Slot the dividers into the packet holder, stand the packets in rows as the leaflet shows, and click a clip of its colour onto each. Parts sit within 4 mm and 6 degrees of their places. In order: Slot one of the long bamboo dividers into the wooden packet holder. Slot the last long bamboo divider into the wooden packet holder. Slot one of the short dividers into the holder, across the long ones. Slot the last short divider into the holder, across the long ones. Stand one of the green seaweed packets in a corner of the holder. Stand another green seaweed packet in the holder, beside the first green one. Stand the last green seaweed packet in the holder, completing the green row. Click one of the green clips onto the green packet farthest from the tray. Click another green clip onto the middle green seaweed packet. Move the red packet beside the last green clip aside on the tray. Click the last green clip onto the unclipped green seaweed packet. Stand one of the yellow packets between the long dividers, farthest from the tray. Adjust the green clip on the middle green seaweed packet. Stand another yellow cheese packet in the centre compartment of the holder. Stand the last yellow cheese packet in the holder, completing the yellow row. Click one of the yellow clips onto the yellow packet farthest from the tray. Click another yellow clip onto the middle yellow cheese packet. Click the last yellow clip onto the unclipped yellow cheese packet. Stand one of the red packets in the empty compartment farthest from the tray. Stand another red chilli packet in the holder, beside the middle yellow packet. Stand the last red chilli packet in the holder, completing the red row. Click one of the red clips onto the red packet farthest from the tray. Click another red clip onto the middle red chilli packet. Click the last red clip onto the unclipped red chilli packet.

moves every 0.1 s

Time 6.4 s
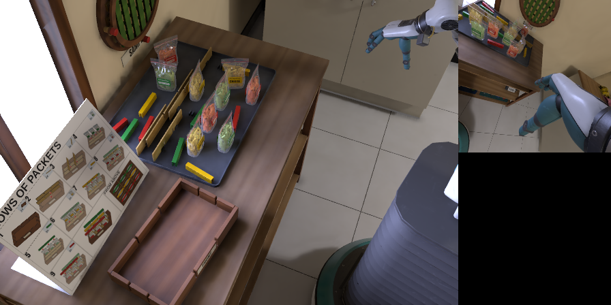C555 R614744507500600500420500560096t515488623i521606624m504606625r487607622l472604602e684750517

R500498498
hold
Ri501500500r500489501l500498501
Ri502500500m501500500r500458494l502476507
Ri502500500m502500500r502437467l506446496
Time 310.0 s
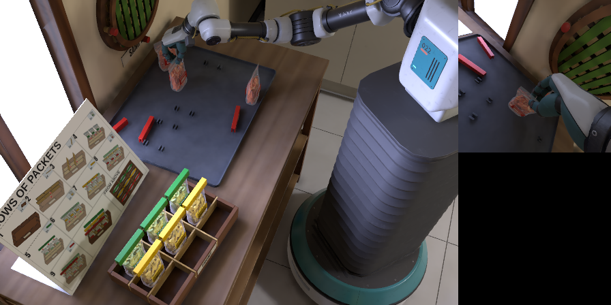C555 R459773535503600499403503526000t517545623i521559623m504555620r490540566l478539559e559747540

R496459473500511501500
R494461463501516501500
R492462455501519501500
R492463453501520501500
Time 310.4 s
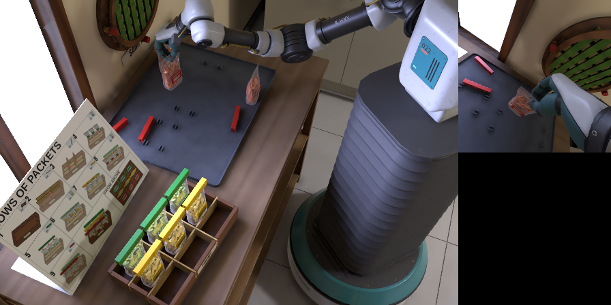C555 R455758520501600499412502547000t517545623i521559623m504555620r490540566l478539559e550746522

R492463453501520501500
R493463454501520501500
R493463455501519502500
R493465457501518502500
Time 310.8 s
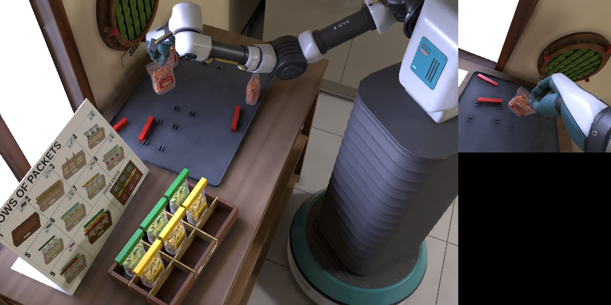C555 R452744502499600499428500569000t517545623i521559623m504555620r490540566l478539559e541736497

R494469463501516501500
R496474470501513500500
R498483480501508500500
R500491491
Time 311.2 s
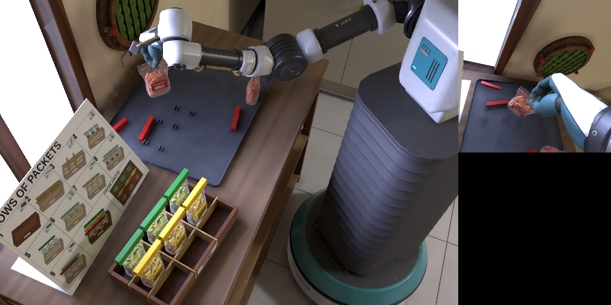C555 R450735491499600501440498580000t517545623i521559623m504555620r490540566l478539559e537722484

R501496498500501501500
R502498500
hold
hold
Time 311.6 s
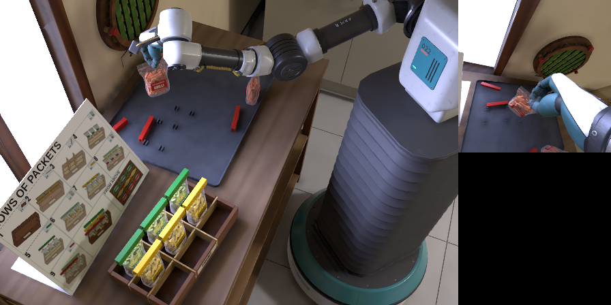C555 R449735491498600501440498580000t517545623i521559623m504555620r490540566l478539559e537722483

B501501507
B503502518
B506502532
B508503545
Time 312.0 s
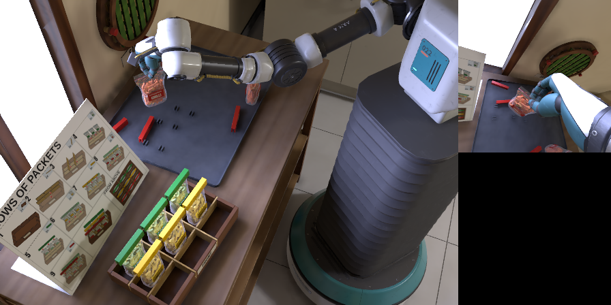C555 R448735478498600500435498576000t517545623i521559623m504555620r490540566l478539559e536722478

B510505557
B511506566
B512506572
B513507578
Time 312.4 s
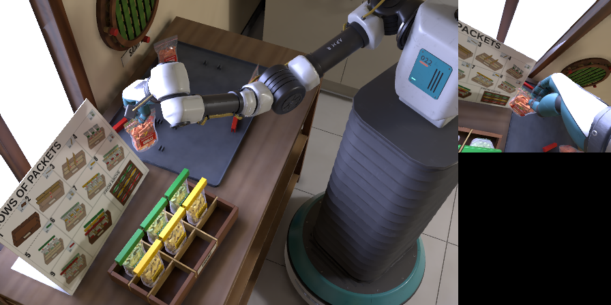C555 R446735437498600500422498562000t517545623i521559623m504555620r490540566l478539559e533722455

B514507580
B513507578
B513507576
B512506571
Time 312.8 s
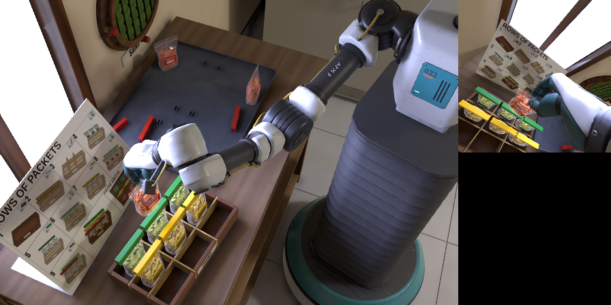C555 R454735391498600500410498543000t517545623i521559623m504555620r490540566l478539559e535722428

B511505563
B509505554
B507504541
B505502528
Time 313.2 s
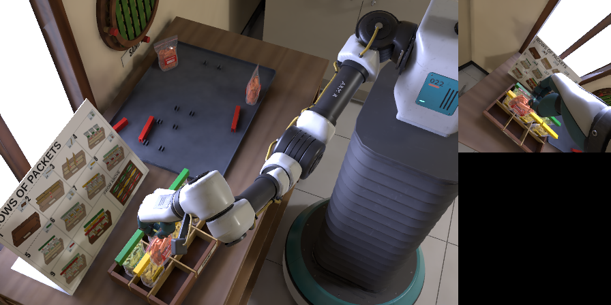C555 R464735363498600500405498530000t517545623i521559623m504555620r490540566l478539559e540722409

B502501514
hold
hold
hold
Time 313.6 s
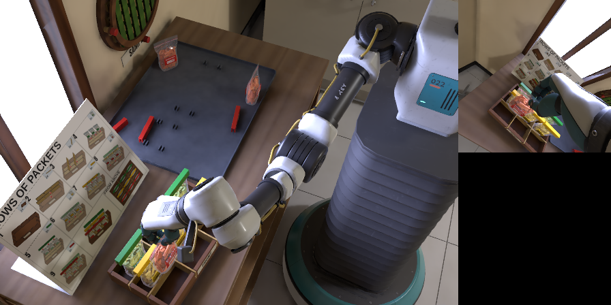C555 R465735361498600499404498529000t517545623i521559623m504555620r490540566l478539559e541722406

hold
hold
hold
hold
hold
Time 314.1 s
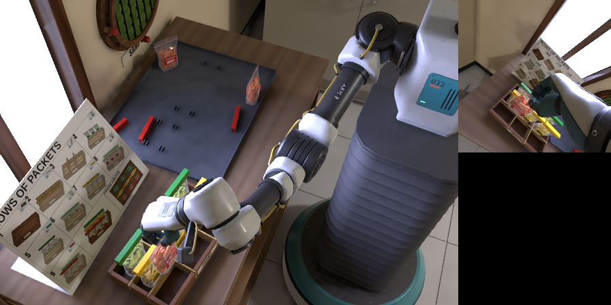C555 R465735360498600499404498529000t517545623i521559623m504555620r490540566l478539559e541722406

hold
hold
R501508501
R501519501
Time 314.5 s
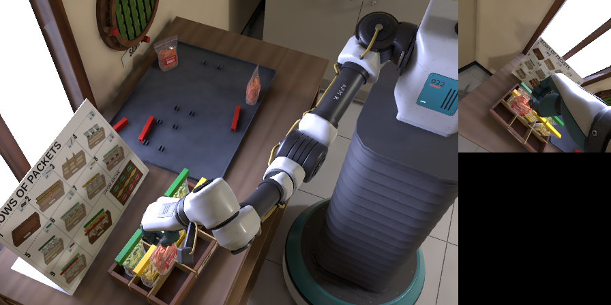C555 R465738361498600500404498529000t517545623i521559623m504555620r490540566l478539559e541723406

R500531501
R500536501
R500539502
R500537502
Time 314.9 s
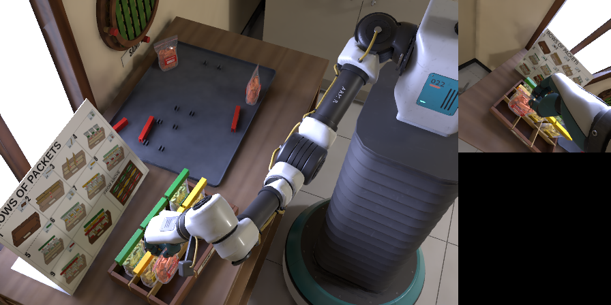C555 R465753361498600500404498529000t517545623i521559623m504555620r490540566l478539559e542730409

R501531502
R501523501
R502511500
R502503500
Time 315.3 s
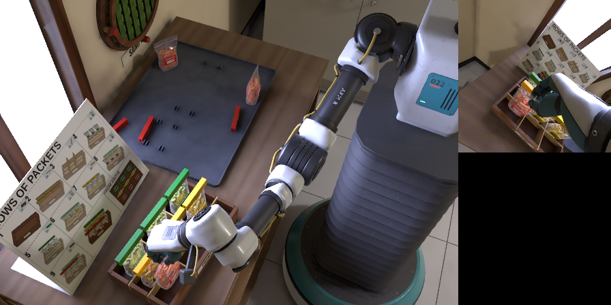C555 R465762361498600499404498529000t517545623i521559623m504555620r490540566l478539559e543734411

hold
hold
R502503501498502500500
R502509502497502500500
R502512502498502500500
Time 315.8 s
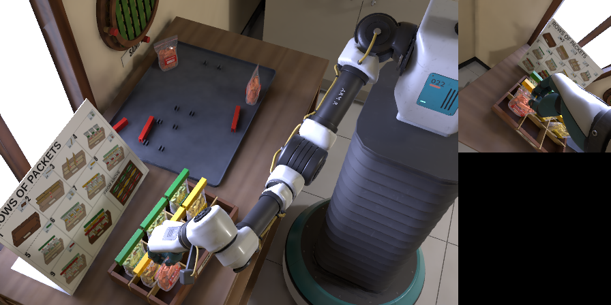C555 R465764361498600497405499530000t517545623i521559623m504555620r490540566l478539559e543735412

R501510501
R502510501
R502512501
R502516501
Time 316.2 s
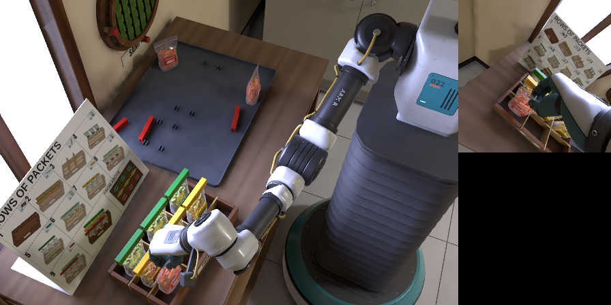C555 R465769361498600497405499531000t517545623i521559623m504555620r490540566l478539559e544737413

R501518500
R501516500
R502512501
R502505501
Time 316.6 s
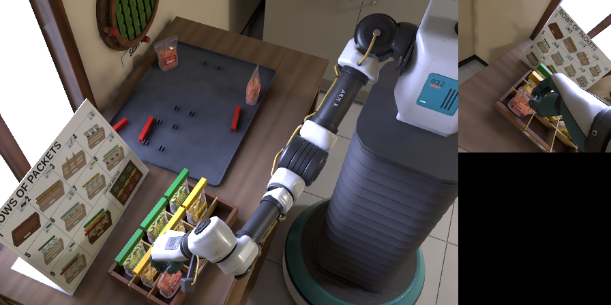C555 R465776361498600497405499531000t517545623i521559623m504555620r490540566l478539559e545739414

hold
hold
Rt500514493i500493497m500495497
Rt500505498i500497499m500498499
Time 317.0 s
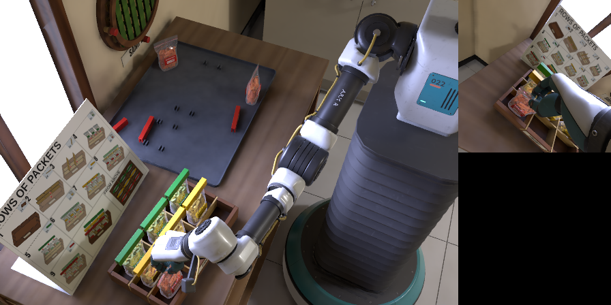C555 R465777361498600497405499531000t517545622i521559623m504555620r490540566l478539559e545739414

Rt500499500i500501500m500501500
Rt500497500i500503500m500503500
Rt500495500i500505500m500505500
R501497500t499482501i501513501m500514503
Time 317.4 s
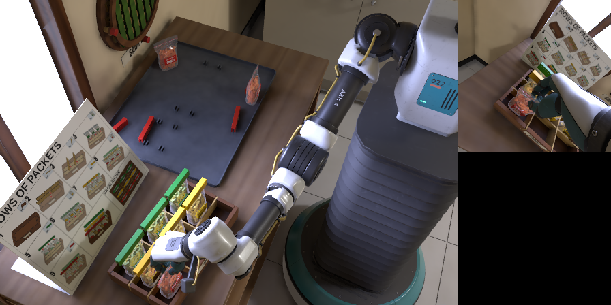C555 R465777361498600497405499531003t517542623i521562623m503558620r490540566l478539559e545739414

R501486501t498482502i501512502m502512504
R503474502500499500500t498487501i502507501m502506503
R509468506500495500500i501499501m502501502
R517470510500490499500i501496500
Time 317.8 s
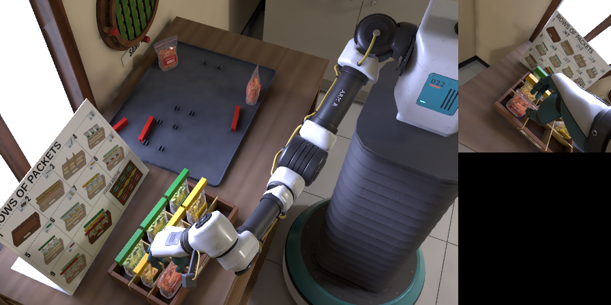C555 R465771361498600497405499530030t515525624i523573625m505569624r490540566l478539559e545739414

R524481516500485499500
R529491519500482499500
R532498521501480499500
R532498520501480499500t500499500
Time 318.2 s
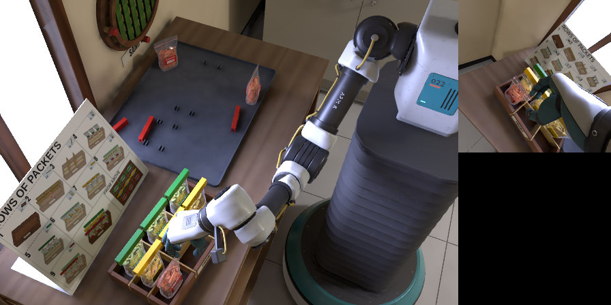C555 R477765369500600497400500505029t515525624i524569625m506569625r490540566l478539559e549751424

R531498520501480499500
R531499519501480499500
R531499520501480499500
R532499520501480499500
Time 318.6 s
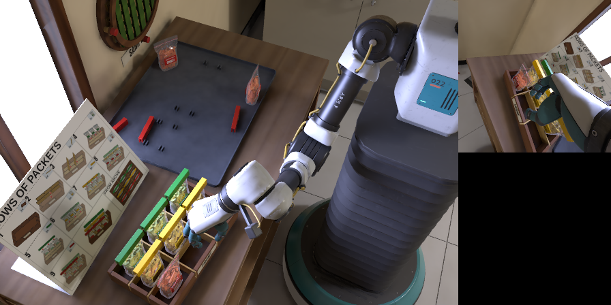C555 R487765375501600498402501481030t515524624i524569625m506569625r490540566l478539559e553761436

R532498520501481499500
R532498519501480499500
R532498519501480499500
R531498519501481499500
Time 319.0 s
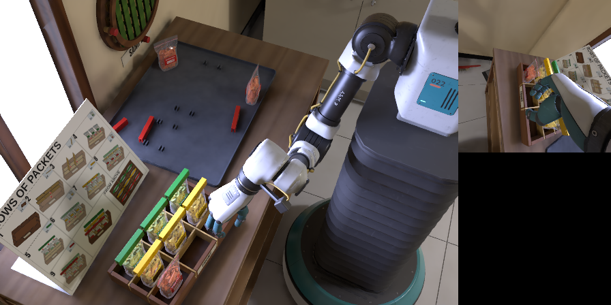C555 R501765384502600500413502452030t515524624i524569625m506569625r490540566l478539559e556767447

R530499519501482499500
R528499517501483499500
R523499514501485499500
R519498510501489499500
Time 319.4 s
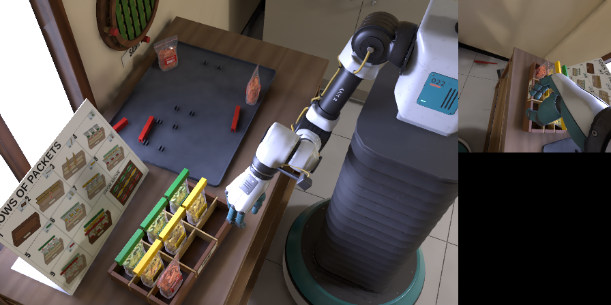C555 R511765391503600502425503434030t515524624i524569625m506569625r490540566l478539559e557770458

R511499506500494499500
hold
hold
R501498499500500500500
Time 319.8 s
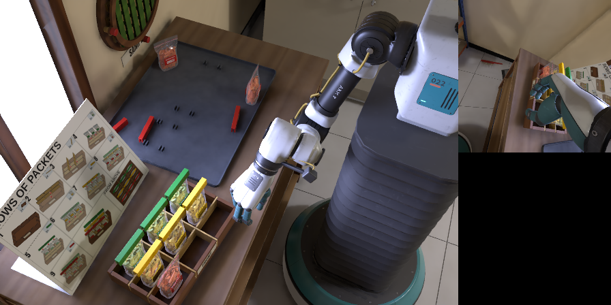C555 R515765393503600502430504428030t515524624i524569625m506569625r490540566l478539559e557770461

hold
hold
B500500498
B499499491
